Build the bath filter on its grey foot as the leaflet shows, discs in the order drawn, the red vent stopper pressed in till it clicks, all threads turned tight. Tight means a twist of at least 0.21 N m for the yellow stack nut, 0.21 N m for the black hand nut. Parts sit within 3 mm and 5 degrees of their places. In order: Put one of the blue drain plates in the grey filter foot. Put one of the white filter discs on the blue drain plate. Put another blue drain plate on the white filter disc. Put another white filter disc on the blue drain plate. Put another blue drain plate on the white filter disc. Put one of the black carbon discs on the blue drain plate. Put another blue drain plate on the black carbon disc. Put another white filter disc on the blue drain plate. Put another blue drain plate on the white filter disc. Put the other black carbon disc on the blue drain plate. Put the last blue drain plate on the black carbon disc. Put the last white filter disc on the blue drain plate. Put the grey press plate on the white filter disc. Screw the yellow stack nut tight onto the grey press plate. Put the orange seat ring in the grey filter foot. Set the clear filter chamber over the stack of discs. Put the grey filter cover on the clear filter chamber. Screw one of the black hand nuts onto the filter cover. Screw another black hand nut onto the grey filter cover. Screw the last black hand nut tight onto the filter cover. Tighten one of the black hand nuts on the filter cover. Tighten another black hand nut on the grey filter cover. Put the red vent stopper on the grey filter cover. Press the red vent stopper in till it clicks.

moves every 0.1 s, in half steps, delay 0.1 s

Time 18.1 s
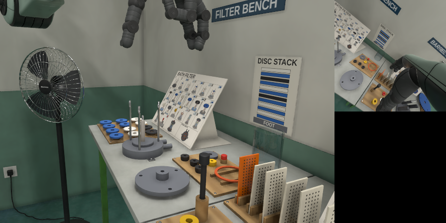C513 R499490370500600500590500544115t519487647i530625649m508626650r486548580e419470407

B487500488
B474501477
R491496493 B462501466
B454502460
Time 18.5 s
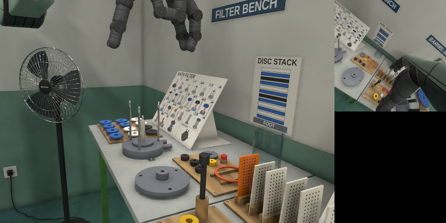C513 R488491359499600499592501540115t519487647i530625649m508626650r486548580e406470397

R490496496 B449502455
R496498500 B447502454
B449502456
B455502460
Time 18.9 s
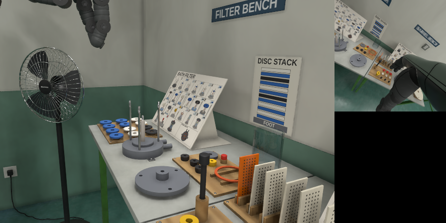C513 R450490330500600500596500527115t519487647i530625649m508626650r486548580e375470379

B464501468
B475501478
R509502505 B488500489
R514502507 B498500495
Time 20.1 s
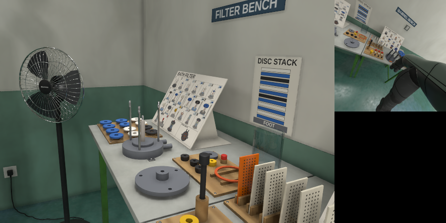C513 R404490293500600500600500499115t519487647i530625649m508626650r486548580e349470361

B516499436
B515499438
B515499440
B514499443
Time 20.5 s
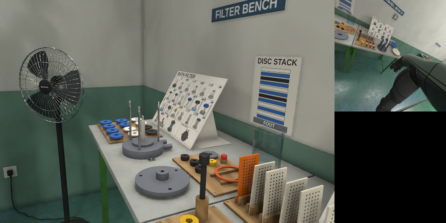C513 R379490276500600500598500479115t519487647i530625649m508626650r486548580e338470353

B513500449
B511500457
B509500464
R501500502 B507500472
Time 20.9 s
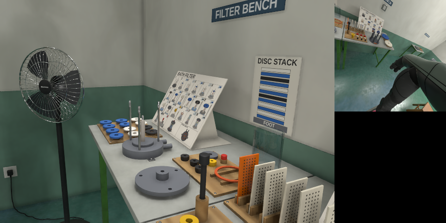C513 R358490266500600500594500465115t519487647i530625649m508626650r486548580e330470349

B504500482
R505500502
B506500505
B518500517
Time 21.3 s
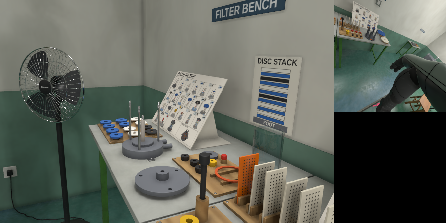C513 R352490264500600500592500461115t519487647i530625649m508626650r486548580e329470348

B530501526
B540501534
R514504498 B547502540
B552502544
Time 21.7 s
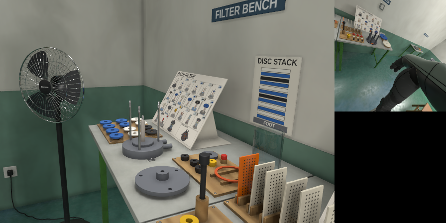C513 R382491262500600500595500469115t519487647i530625649m508626650r486548580e355470344

B552502544
B548502542
B542502537
B533501527
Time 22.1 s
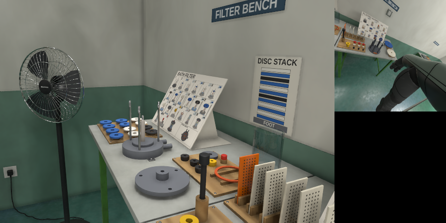C513 R428491266500600500598500483115t519487647i530625649m508626650r486548580e388470343

B521500517
R488496498 B509500507
hold
hold
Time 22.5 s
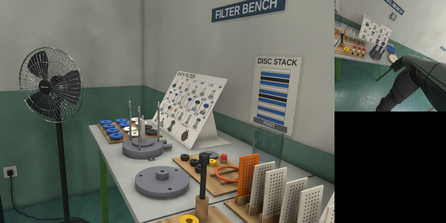C513 R442491268499600500599501487115t519487647i530625649m508626650r486548580e396470343

hold
hold
hold
hold
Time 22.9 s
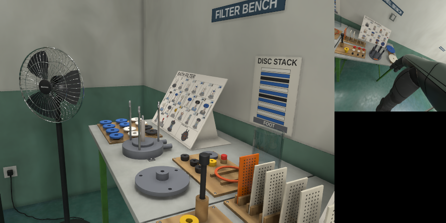C513 R442490268500600500599500487115t519487647i530625649m508626650r486548580e396470343

R496498502
hold
hold
R525504529t500502501i500496501m500498500
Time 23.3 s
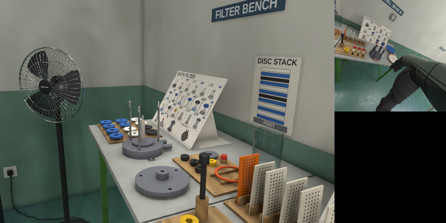C513 R441490268500600500599500487115t519487647i530625649m508626650r486548580e396470343

R547508554500502500500t500505501i500492501m500495500
R546508559t500508501i500490501m500492500
R540506553t500510501i500489500m500490500
R537506547t500510501i500490500m500489500
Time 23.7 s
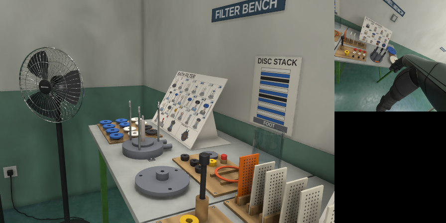C513 R450491278500600499599500486106t519492648i530616650m508619650r486548580e401479350

R534506544502502499500t500507500i500490499m500489500
R534508544t500505499i500490500m500489500
R533506547t500503498i500490500m500489500
R534506549t500506499i501495500m500489500
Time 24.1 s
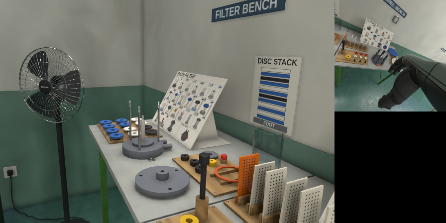C513 R458493288500600500599500485083t520502649i530603650m508606650r486548580e405485356

R534506551500502500500t500508500i500496500m500495500
R543508566t500510500i500498500m500496500
R551512585501502502500t500502500i500498500
R555514594501502502500t500505500i500496500m500496500r500500498
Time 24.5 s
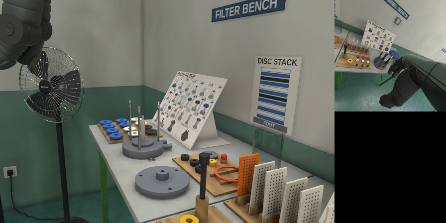C513 R467495301500600499599500483067t520512649i530597650m508598650r486548580e410492365

R553512595500502500500t500501500i500499500m500499500r501500500
R548512593502502499500t500501500r501500500
R541512593502502499500t500502500i500502500r500500501
R539512592502502499500
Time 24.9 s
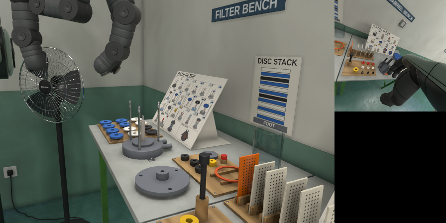C513 R478498322500600499598500481064t520513649i530596650m508596650r487548579e414500378

R537512593502502499500
R533512594500502500500
R529512594500502500500t500501500
R526512593503502501500
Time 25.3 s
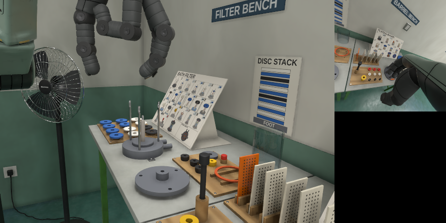C513 R486500343500600499598500479062t520515649i531597650m508596650r487548580e416506390

R522512593503502501500
R518512594500502500500
R515514593500502500500
R512514595502502499500
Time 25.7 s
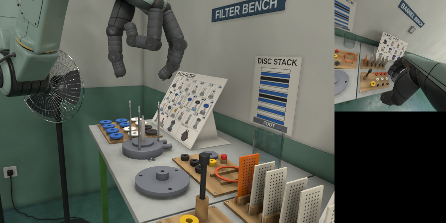C513 R491503364500600499597500477062t520515649i531597650m508596650r487548580e416511403

R507512595502502499500
R505512594
R502512592501502502500
R498512594
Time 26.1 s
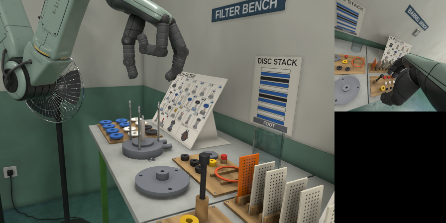C513 R493506385500600499597500476062t520515649i531597650m508596650r487548580e413515414

R495512596502502499500
R489512593502502499500
R485512593500502500500
R481512595500502500500
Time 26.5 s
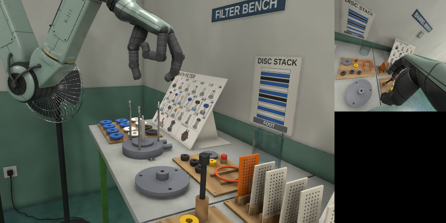C513 R492508406500600499596500474062t520515649i531597650m508596650r487548580e407518424

R479512595502502499500
R477512594503502501500
R473514596503502501500
R470512595
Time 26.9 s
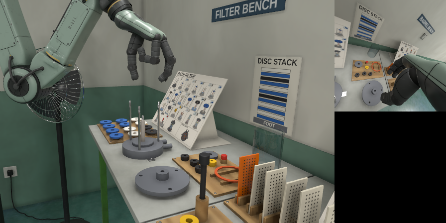C513 R487511428500600500596500471062t520515649i531597650m508596650r487548580e400520431

R466512595501502502500
R462512594
R457514594503502501500
R454512593502502499500
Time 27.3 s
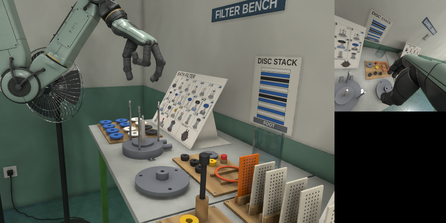C513 R479514449500600499595500470062t520515649i531597650m508596650r487548580e394521436

R455512588502502499500
R459510574502500499500
R468510557502500499500
R473510548504500498500
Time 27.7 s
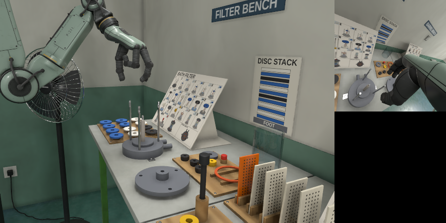C513 R470516467502600499595498468062t520515649i531597650m508596650r487548580e390521438

R474510546504498498500
R471512545502498499500
R469514545502500499500
R469516545504500498500
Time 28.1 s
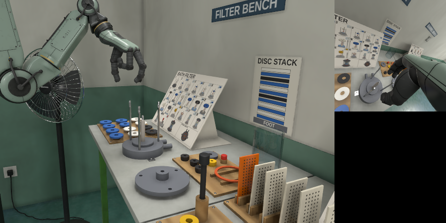C513 R464519477504600501595497469062t520515649i531597650m508596650r487548580e387521438

R471518545
R472522542
R471528540501500502500
R472532538
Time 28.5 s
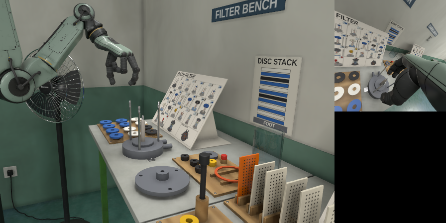C513 R458523487505600502595496468062t520515649i531597650m508596650r487548580e385521438

R472534538502502504500
R472556538500504506500
R474582537497504508500
R482598525
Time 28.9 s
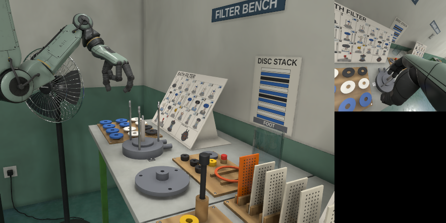C513 R451535496502600501594499466062t520515649i531597650m508596650r487548580e383522437

R493604509501502502500
R498606501
R499602498
R499588498
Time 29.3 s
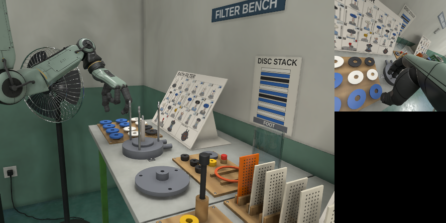C513 R450558498500600500594500465062t520515649i531597650m508596650r487548580e380522431

R502570499
R502540499
hold
hold
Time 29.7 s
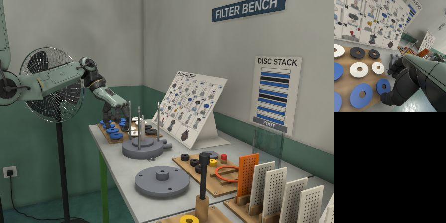C513 R450571498500600500594500465062t520515649i531597650m508596650r487548580e379522430

hold
R498516501
R498532501498500501500
R498536501
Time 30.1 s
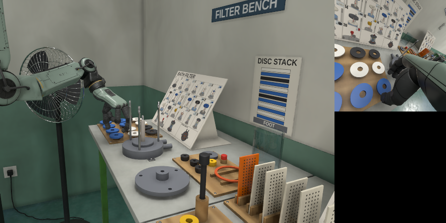C513 R449573498500600500594500465062t520515649i531597650m508596650r487548580e379522429

R501528502t500502500i500498500m500498500
R500518500t500505500i500495500m500495500
Rt500509500i500491500m500491500
R500502500t500510500i500495500m500495500
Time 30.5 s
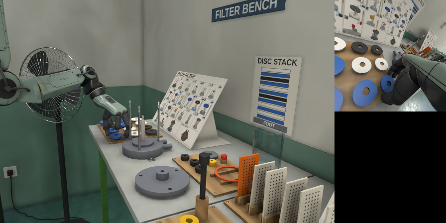C513 R449578498500600499594500465056t520518649i531594650m508593650r487548580e379522430

R500502500t500504500i500495500m500495500
R500500500t500502499i500499499m500498499
R500494500t500506499i500496500m500496499r500500497
R500472500t501512498i499495499m500494498r500500496
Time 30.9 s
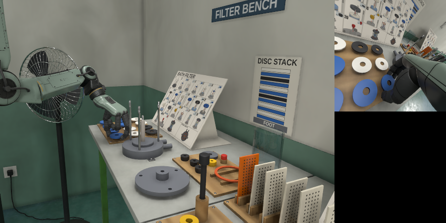C513 R449578498500600500594500465051t520520649i531590650m508590650r487548580e379522430

R500444500t501513498
R500420500t501514498i499493499m500493498r500500496
R502406499
R507402495500498500500r500500497
